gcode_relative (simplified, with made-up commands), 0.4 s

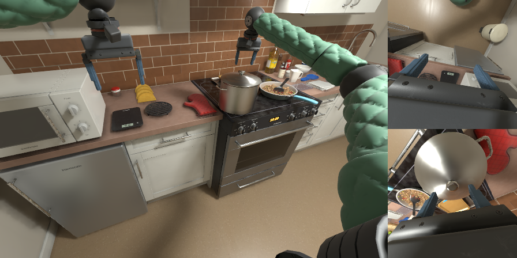R 908 -628 1213, 23 -11 -97, 42 91 0, 75. L 642 6 1280, 0 0 -100, 0 100 0, 110. Camera 146 -36 1456, 74 -28 -61, -36 -93 0

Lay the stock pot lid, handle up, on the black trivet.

T1 G91 G1 X4.8 Y-2.4 Z-8.5 A-0.1 B0.2 C0.0 S61.7
T2 G91 G1 X-0.4 Y0.3 Z0.2
